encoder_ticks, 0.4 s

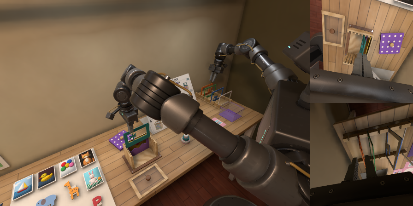R joints -58 128 14 49 -50 62 27, 518 -670 139, 11 27 -96, -93 38 0, 18. L joints 121 11 -132 68 -69 41 32, 634 208 213, 0 0 -100, 93 -38 0, 1. Torso joints 660. Base. Camera 202 577 721, 50 -67 -55, -82 -57 -5
1384,3504,2205,2600,1478,2755,2357,18,3426,2169,551,2823,1265,2516,2409,1,660,0,0,2048

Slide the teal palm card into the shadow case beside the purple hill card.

1353,3486,2232,2605,1502,2737,2367,18,3353,2189,573,2856,1303,2428,2449,0,660,0,0,2048
